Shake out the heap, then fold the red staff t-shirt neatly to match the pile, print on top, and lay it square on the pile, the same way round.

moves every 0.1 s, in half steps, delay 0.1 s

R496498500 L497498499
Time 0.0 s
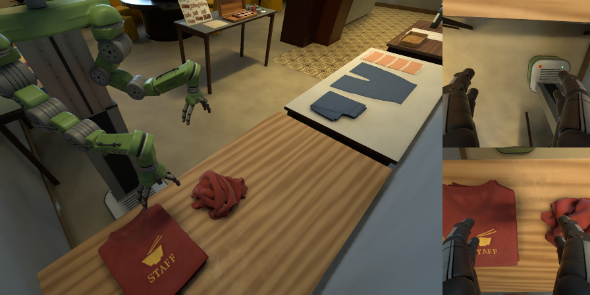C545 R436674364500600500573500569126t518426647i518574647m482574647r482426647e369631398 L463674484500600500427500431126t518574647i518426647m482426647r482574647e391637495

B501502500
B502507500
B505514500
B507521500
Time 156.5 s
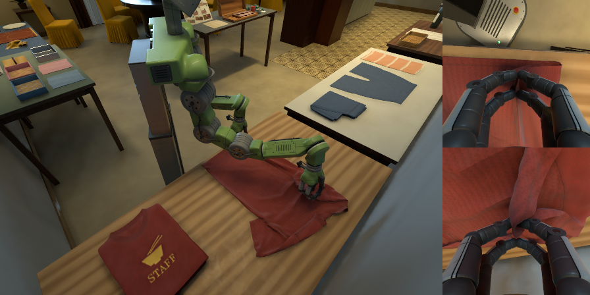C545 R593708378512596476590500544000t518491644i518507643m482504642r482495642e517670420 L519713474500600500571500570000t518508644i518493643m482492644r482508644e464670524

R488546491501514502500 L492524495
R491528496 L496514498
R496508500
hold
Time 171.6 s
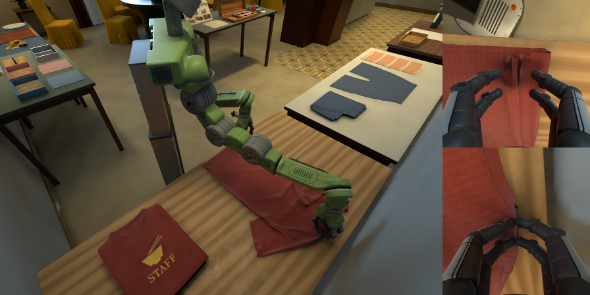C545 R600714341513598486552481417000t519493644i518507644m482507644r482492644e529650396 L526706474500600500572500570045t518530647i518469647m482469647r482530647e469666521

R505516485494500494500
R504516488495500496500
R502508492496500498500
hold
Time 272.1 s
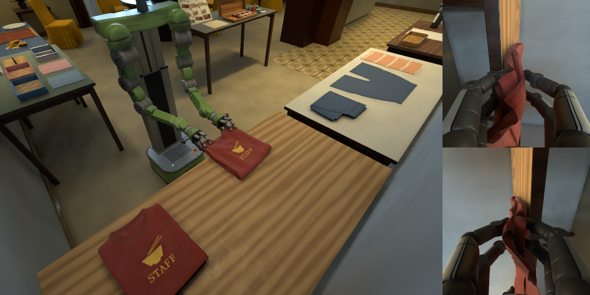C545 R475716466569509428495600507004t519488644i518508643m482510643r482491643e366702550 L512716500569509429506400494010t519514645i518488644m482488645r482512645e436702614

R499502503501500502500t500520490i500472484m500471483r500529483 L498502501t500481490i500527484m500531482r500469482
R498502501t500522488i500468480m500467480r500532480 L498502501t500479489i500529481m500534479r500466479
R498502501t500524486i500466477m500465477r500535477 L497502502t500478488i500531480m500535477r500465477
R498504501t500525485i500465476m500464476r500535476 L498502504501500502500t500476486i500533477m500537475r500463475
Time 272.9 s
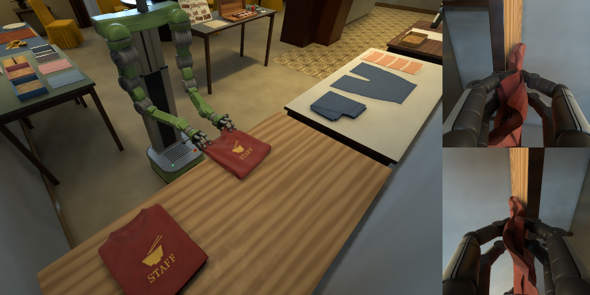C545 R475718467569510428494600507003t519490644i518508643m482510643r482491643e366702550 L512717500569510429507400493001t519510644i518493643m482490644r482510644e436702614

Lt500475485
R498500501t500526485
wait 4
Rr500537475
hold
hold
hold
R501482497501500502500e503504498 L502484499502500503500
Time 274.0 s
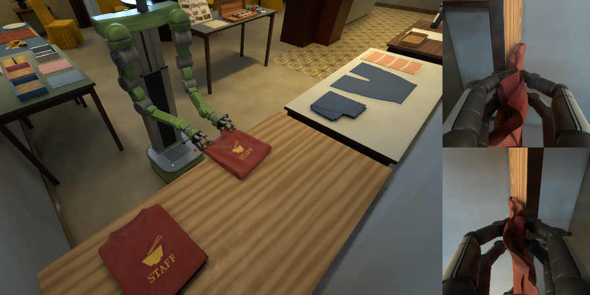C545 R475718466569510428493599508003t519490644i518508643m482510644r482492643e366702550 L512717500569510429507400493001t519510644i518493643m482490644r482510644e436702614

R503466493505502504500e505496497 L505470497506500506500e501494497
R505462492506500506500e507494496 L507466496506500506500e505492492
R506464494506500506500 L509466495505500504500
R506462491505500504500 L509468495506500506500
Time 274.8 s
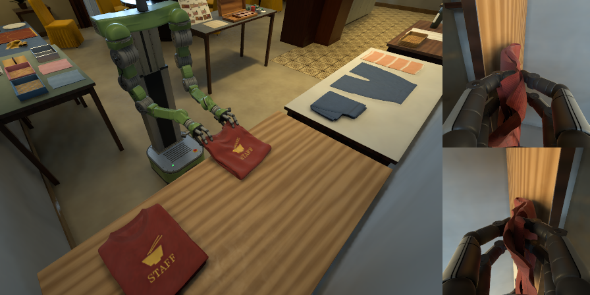C545 R478704463568520429486598515003t519490644i518509644m482510644r482492643e369699548 L516705497567521429515402485001t519510644i518493643m482490644r482510644e438697611

R508466490506500506500 L509470492505500504500
R510466489508500505500m500462474 L511470491507500503500
R510466489506500506500 L511468491508500505500
R510466487505500504500 L513468490506500506500
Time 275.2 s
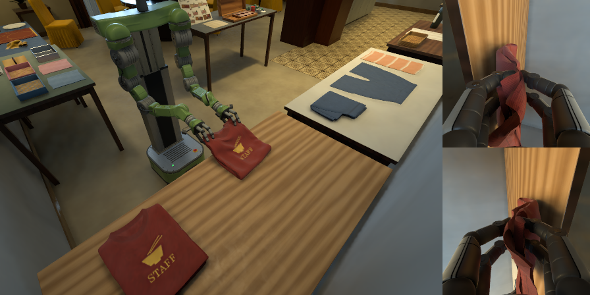C545 R480697460567526430482596519003t519490644i518509644m482510644r482492643e374697545 L518699495567526430518404481001t519510644i518493643m482490644r482510644e440695607

R510466487505500504500 L513470490506500506500i500536475
R510468487506500506500 L512472488506500506500
R510466487506500506500 L512472488506500506500
R512466485506500506500 L513470487506500506500
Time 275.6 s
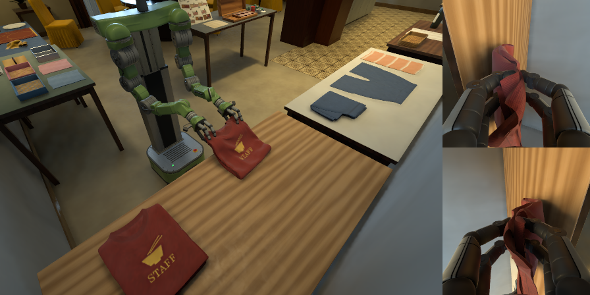C545 R483691457566532432478595523003t519490644i518509644m482510644r482492643e379694541 L521694492565533431523405477001t519510643i518493643m482490644r482510644e443691602

R514468484506500506500 L514470489506500506500
R514468484506500506500 L516470488507500503500
R514470484506500506500 L515472486507500503500
R516468483506502506500 L514472484506500506500
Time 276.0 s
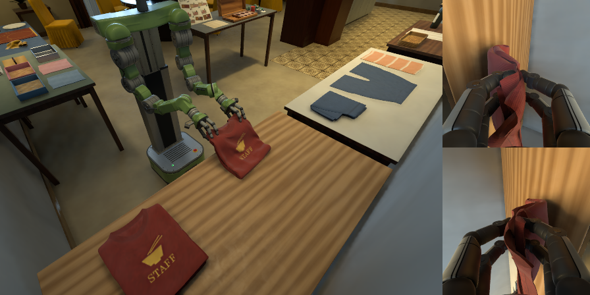C545 R486684453564538433474593527003t519490644i518509644m482510644r482492643e386690536 L525688489564538433526407472001t519509643i518493643m482490644r482510644e447688596

R516470483506502506500 L514472484506500506500
R516470483505500504500 L516474483506500506500
R515470482505500504500 L517474485506500506500i500536474
R516472481506500506500 L518474484506500506500
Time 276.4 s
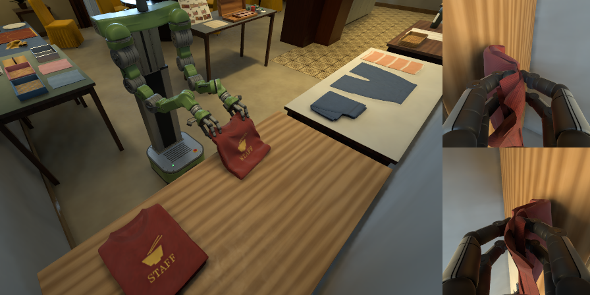C545 R490679450562542434471591530003t519490644i518509644m482510644r482492643e393685531 L528683486562543434530410469001t519509643i518492644m482490645r482509644e452683589

R516472481506500506500 L516476483505500504500
R510482489 L508484490504500502500
Lm500540472
hold
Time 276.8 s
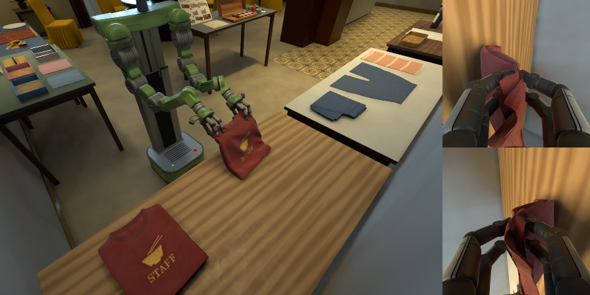C545 R493674446561547436468588534003t519490644i518509644m482510644r482492643e399680526 L531679483561547436533412466001t519509643i518492644m482490645r482509644e455678584

hold
hold
R498498501
hold
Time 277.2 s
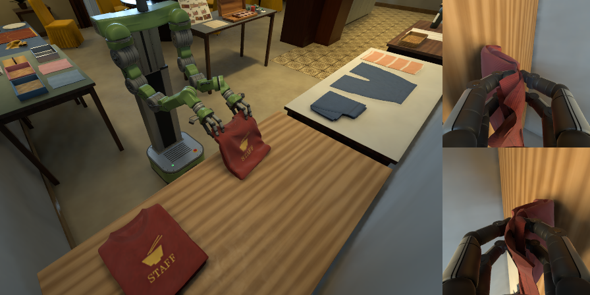C545 R493674446561546436468589534003t519490644i518509644m482510644r482492643e398680526 L531679483561547436533412466001t519509643i518492644m482490645r482509644e455678584

hold
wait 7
L499496503
R498492501e502492496 L499490503e501492497
R498482501e502482496 L498482501e501482497
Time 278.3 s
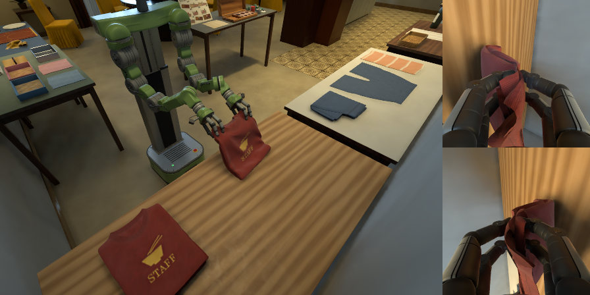C545 R493674446561547436468589534003t519490644i518509644m482510644r482492643e398680526 L531679483561547436533412466001t519509643i518492644m482490645r482509644e456678584

R498470501e501470497 L498472501e501472497
R498460504e502462499 L498462501e501462497
R498452504e503456498 L499452503e502456496
R499446503e504452495 L498446504e502454496
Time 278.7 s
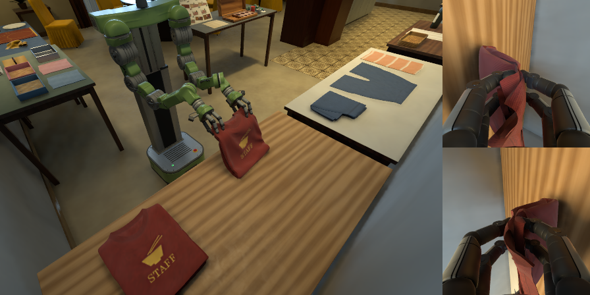C545 R493668446561546436468589534003t519490644i518509644m482510644r482492643e399674526 L531673482561547436533412466001t519509643i518492644m482490645r482509644e456672584

R498446501e504452495 L498446504e502454496
R498454501e502456496 L498454501e501456497
R498460501e501458497 L498458501e501458497
R498458501e501456497 L498458501e501458497
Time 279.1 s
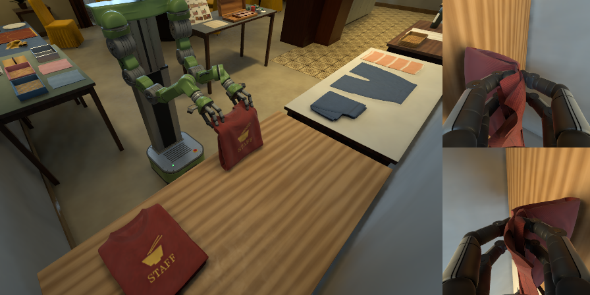C545 R493657446561546436468589534003t519490644i518509644m482510644r482492643e399664526 L531662483561547436533412466001t519509643i518492644m482490645r482509644e456662583

R497456502e501456497 L498456501e501456497
R497456502e501456497 L499454503e502456499
R497456502e502456496 L498454504e502456499
R499456503e502456496 L498458504e501458497
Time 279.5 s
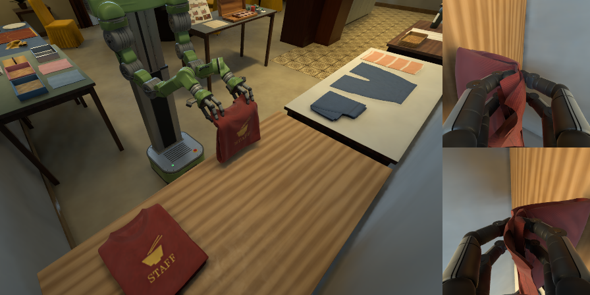C545 R493648446561547436468589534003t519490644i518509644m482510644r482492643e399655526 L531653483561547436533412466001t519509643i518492644m482490645r482509644e456653583

R499456503e503456498 L498458501e501458497
R498456501e502458496 L498456501e501456497
R497458502e502458496 L498458501e501458497
R497460502e501460497 L499462503e502460499
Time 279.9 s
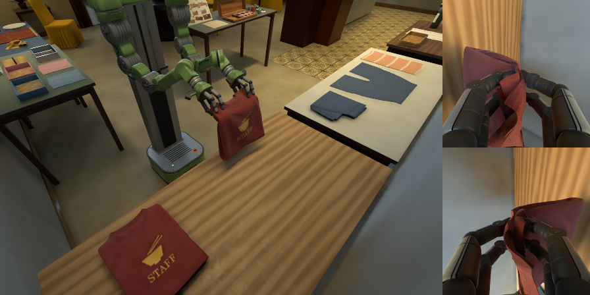C545 R493639446561547436468589534003t519490644i518509644m482510644r482492643e399645526 L531643483561547436533412466001t519509643i518492644m482490645r482509644e456644583

R498460504e502458499 L499458503e502460499
R499458503e502458496 L498458504e501458497
R498458501e502458496 L497458502e501458497
R498460501e502458496 L498460501e501460497
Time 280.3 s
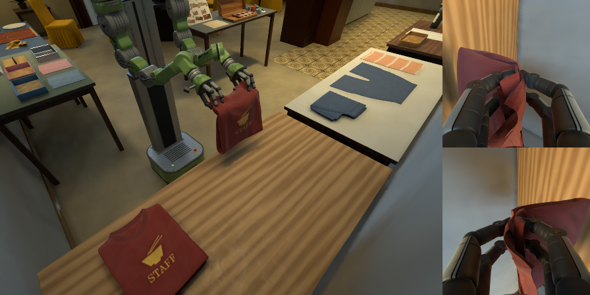C545 R493630446561547436468588534003t519490644i518509644m482510644r482492643e399637526 L531635483561547436533412466001t519509643i518492644m482490645r482509644e456635583

R497466502e499462498 L498464501e502462499
R498476504e500470500 L499476503e500470500
Le500484500
R498496501
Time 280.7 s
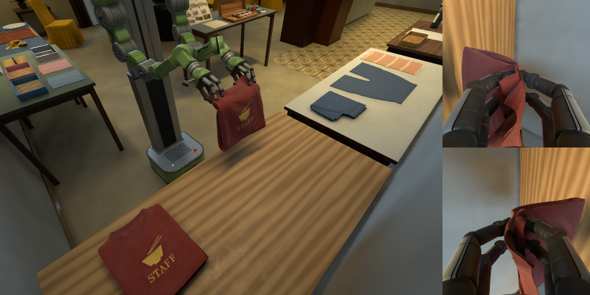C545 R493623446561547436468588534003t519490644i518509644m482510644r482492643e398629526 L531628483561547436533412466001t519509643i518492644m482490645r482509644e456627584

hold
hold
hold
hold
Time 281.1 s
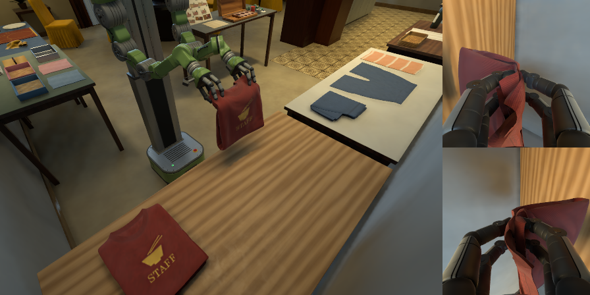C545 R493623446561547436468588534003t519490644i518509644m482510644r482492643e398628526 L532628483561547436533412466001t519509643i518492644m482490645r482509644e456627584

R498496504
L497496502
hold
hold
